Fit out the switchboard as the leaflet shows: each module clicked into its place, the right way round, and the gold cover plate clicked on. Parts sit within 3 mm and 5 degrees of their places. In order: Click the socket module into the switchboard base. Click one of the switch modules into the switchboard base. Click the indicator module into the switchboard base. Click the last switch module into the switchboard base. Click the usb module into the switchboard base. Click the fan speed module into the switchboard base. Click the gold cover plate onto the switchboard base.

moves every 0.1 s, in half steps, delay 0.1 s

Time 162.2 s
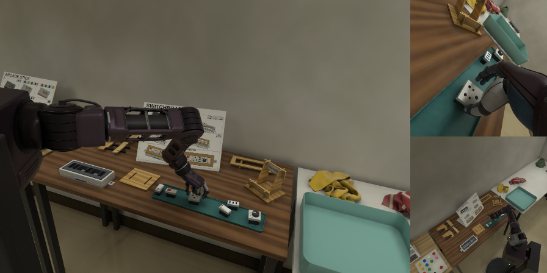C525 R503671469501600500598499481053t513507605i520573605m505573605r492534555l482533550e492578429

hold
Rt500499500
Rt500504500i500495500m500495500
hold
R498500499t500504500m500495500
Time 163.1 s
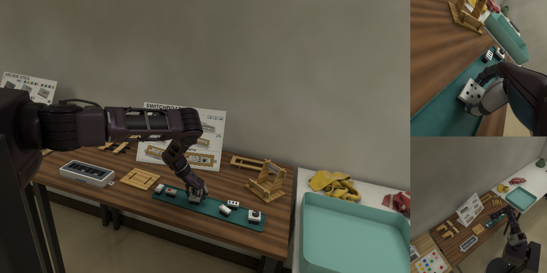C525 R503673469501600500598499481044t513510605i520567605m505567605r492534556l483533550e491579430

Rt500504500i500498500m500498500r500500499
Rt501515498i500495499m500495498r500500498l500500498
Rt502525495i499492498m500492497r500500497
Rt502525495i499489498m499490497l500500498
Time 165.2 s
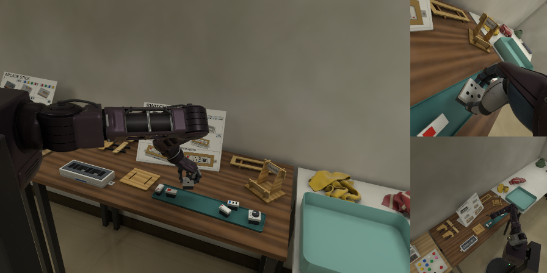C525 R493657474501600500599499515039t513513605i520564605m506564605r492535547l482534543e496573423

R404460542500426500500
R401458542500426500500e496486512
R400456541499426502500e494480518
R397454541499426502500
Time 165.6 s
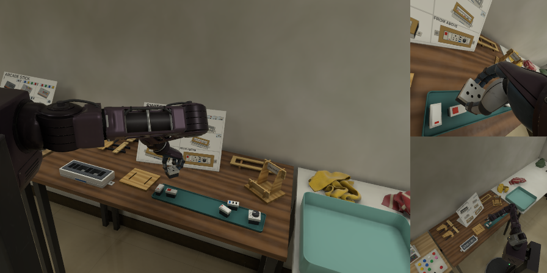C525 R475649482501600500580499560039t513513605i520564605m506564605r492535547l482535542e495572424

R397456541500428500500
R395460540502428501500
R393464541502428501500
R391470539499428502500
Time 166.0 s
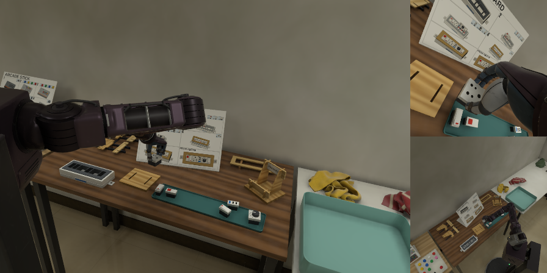C525 R456641490501600500544499590039t513513605i520564605m506564605r492535547l482535542e493568429

R388474540500428500500e468480548
R387480539499428502500e462480552
R385486537502428501500e453478557
R385494534500430503500
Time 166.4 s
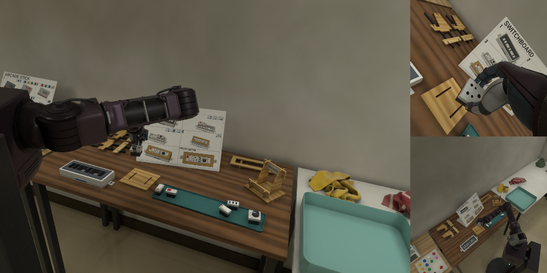C525 R436636498501600500498500600039t513513605i520564605m506564605r492535547l482535542e486565438

R384502532500430500500
R382510528499430502500e431498563
R382520522500432500500t503525494r499501500e425506561
R382530512500434503500e424516555
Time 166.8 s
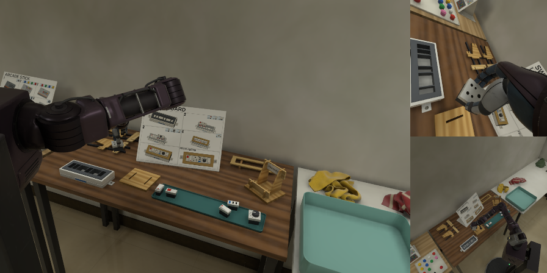C525 R414636504501600500453500588039t513513605i520564605m506564605r492535547l482535542e475562450

R382542502500434503500e414526555
R387556493499436502500e414536549
R391568484500438500500e413552541
R404568481502446501500e429566526
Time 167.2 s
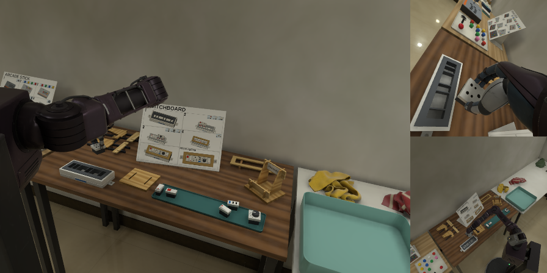C525 R392644505500600500420500561039t514512605i520564605m506564605r491536547l482535542e459566460

R419562480502454501500e443574514
R448550485502470501500e464564505
R470538489500482500500e473546502
R488522496
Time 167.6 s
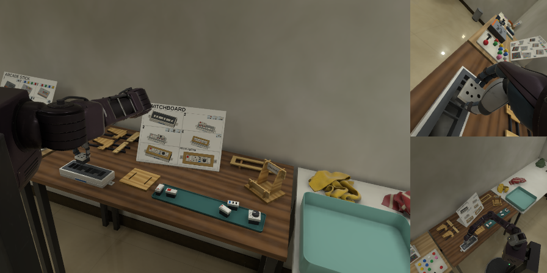C525 R377655502500600500406500534039t514512605i520564605m506564605r491536547l482535542e447578464

hold
hold
hold
hold
hold
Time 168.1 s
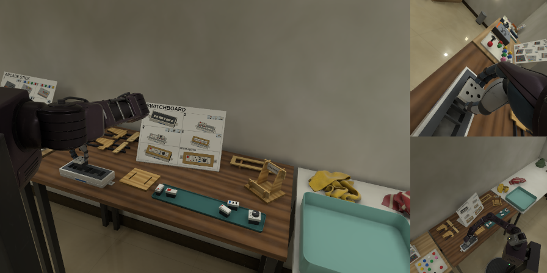C525 R375658502500600500405500531039t514512605i520564605m506564605r491536547l482535542e445581464

R498498496
hold
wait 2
R499502504
R498506509503498500500
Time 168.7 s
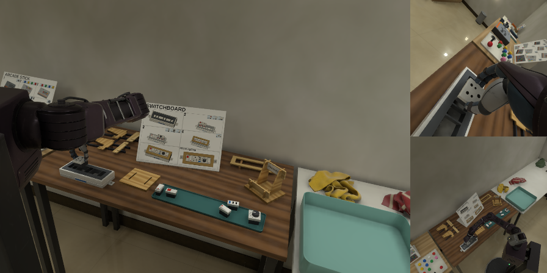C525 R375658502500600500405500531039t514512605i520564605m506564605r491536547l482535542e445581464

R499508507
R499510502
R498512499
R497514498
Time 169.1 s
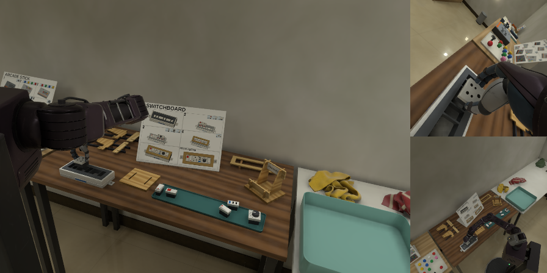C525 R375659503500600501405500530039t514512605i520564605m506564605r491536547l482535542e445583464

R498514499
R498510499t501525494
R498506499
R498504496
